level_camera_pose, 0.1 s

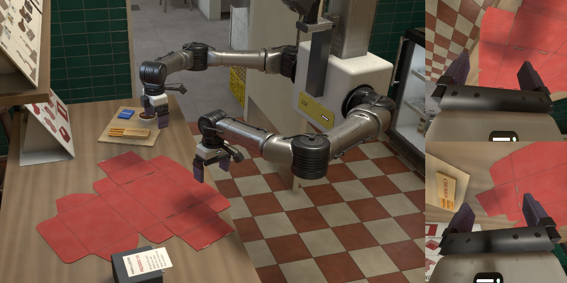R -179 846 1568, 2 100 2, 51 1 -86, 94. L 15 911 1338, -2 100 -2, -76 -2 -65, 94. Base. Camera 1022, 1 51 86, 100 -2 0
R455711642502600502551501414094 L504728584498600498424498435094 B500500500

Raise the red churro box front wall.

R456720630502600503555501417094 L501731588498600498424497435094
